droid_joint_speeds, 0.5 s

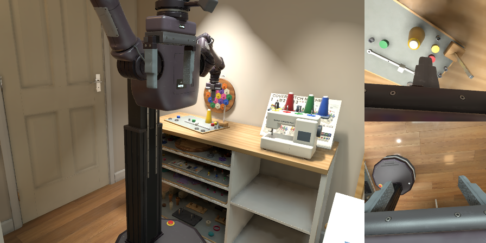R joints -2 143 5 96 -84 53 103, 399 -433 1201, 0 0 -100, 0 -100 0, 110. L joints 49 131 -117 62 -43 49 -42, -145 752 950, 0 0 -100, 98 22 0, 0. Torso joints 716. Base. Camera 732 -854 1251, -56 79 -25, 81 59 3

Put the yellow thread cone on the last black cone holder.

[0.00, 0.00, 0.00, 0.00, 0.00, 0.00, 0.00, 0.00, 0.29, -0.10, -0.34, -0.16, 0.14, -0.05, -0.01, 0.57, 0.000, 0.000, 0.000, 0.000]
